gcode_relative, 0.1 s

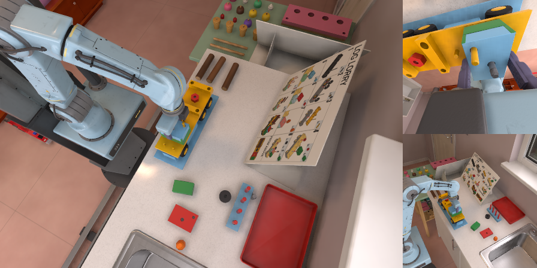R 468 85 124, 0 -1 -100, 2 -100 1, 57. Base. Camera 709 -151 769, -21 32 -92, 90 42 -6

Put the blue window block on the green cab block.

G91 G1 X0.1 Y0.2 Z-0.7 A0.0 B0.0 C0.0 S66.9
